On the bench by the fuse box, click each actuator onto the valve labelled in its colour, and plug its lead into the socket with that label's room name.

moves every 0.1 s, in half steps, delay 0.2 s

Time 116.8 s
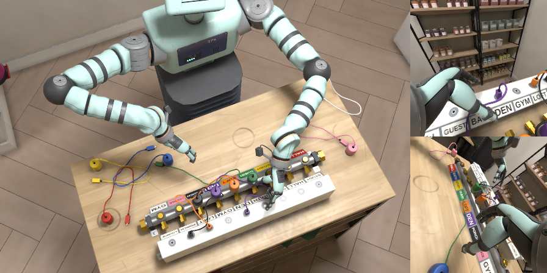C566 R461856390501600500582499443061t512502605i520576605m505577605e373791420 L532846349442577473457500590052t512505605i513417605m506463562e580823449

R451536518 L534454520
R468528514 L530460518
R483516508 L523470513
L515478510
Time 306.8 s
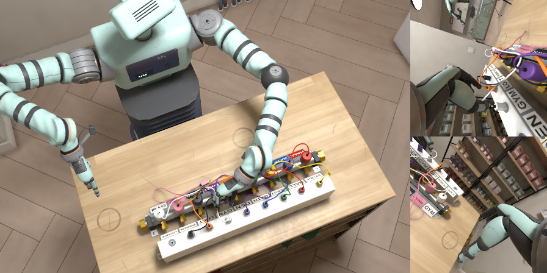C566 R399823355500600500537500407060t513490603i513589604m505537562e327779417 L500846341495587451592523532020t513483604i513438605m505464562e542816438

Le473566485
R505498504t500507501i499493501 L502492504e472558487
R525500508501500496500t500513501i499487501e512496486 L510478519503490500500e496530502
R549504513502498488500t500515501i500485501e519496474 L522464536506480500500e524502521
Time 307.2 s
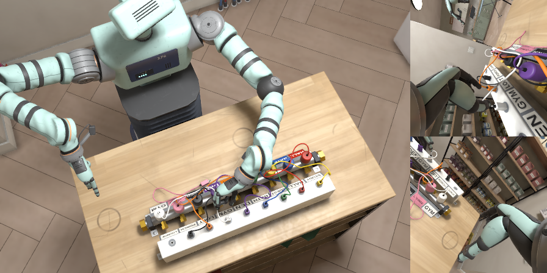C566 R399823355500600500537500407060t513490603i513589604m505537562e327779417 L500846341495587451592523531020t513483604i513438605m505464562e539831436

R571516515503496481500t500513500i500487500e523500467 L531454553508470499500e541486535
R581530519505496475500t500512500i500487500e526508459 L537454565513462500500
R584544518507496470500t500504500i500496500e526514457 L540462570516454503500
R584554516507496467500t501513499i501488499m500500498e528510458 L540468570517450504500
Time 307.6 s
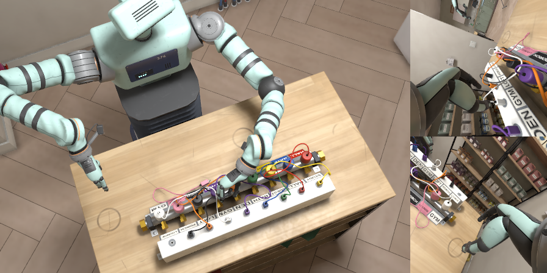C566 R409825357508600502538498408037t513505605i513573605m505537562e330778412 L505840347502589454587521545020t513483604i513438605m505464562e543834440

R581562516507494464500t500503500i500497500m500499500e533510457 L540472570519448505500
R578564516507494464500t500503500m500500501 L540474573518448507500
R577566518508494465500t500505499i500494499m500500501 L542476575516448509500
R578568519510492464500t499500500i500501500 L543478573515448510500e526476543
